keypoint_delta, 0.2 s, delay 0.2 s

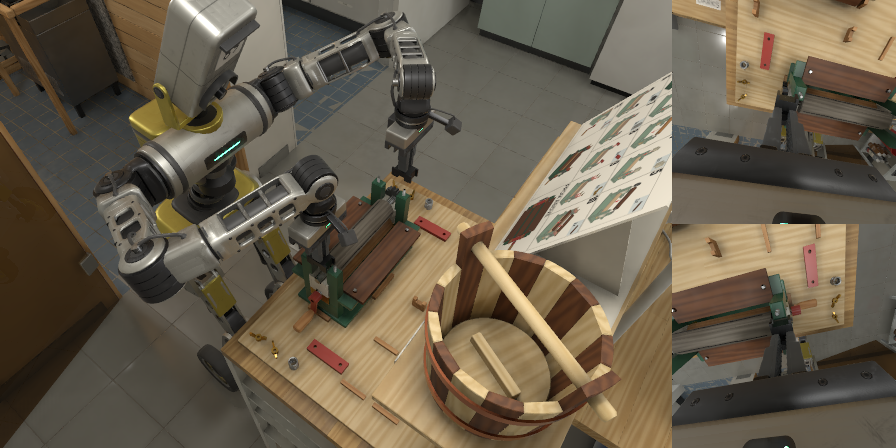R -46 806 565, 0 100 0, -61 1 -79, 9. L 135 776 774, 0 100 0, -61 0 -79, 9. Base. Camera 1932, -2 79 62, 100 2 0

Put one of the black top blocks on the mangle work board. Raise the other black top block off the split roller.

R491452487495500494505500507 L569567527505500506495500493 B500500500
